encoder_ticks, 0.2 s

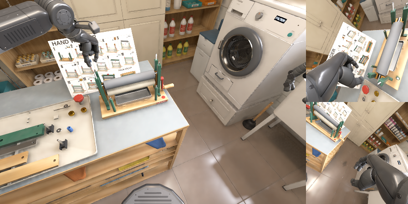R joints 75 101 -50 121 103 -72 4, 331 -401 1163, -1 0 -100, 94 34 -1, 33, tips 15 23 125, 23 71 126, 6 71 126, -10 40 66, -22 39 59. L joints 102 44 -95 82 81 -71 24, 578 256 1094, -13 14 -98, -96 23 16, 18, tips 15 -24 125, 15 -70 126, 6 -43 74, -10 -40 66, -21 -39 60. Torso joints 350. Base. Head 0 50. Camera 72 -1 1437, 64 0 -77, 0 -100 0
2897,3198,1477,3430,3221,1227,2097,33,15,23,125,23,71,126,6,71,126,-10,40,66,-22,39,59,3212,2552,963,2985,2974,1242,2319,18,15,-24,125,15,-70,126,6,-43,74,-10,-40,66,-21,-39,60,350,0,0,2048,2048,2617

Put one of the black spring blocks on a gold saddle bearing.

2896,3198,1476,3431,3220,1228,2098,32,15,23,125,23,70,126,6,71,126,-10,40,66,-21,39,59,3204,2647,961,3036,3006,1298,2162,13,15,-26,124,15,-66,125,6,-44,74,-10,-40,66,-21,-39,59,351,0,0,2048,2048,2617
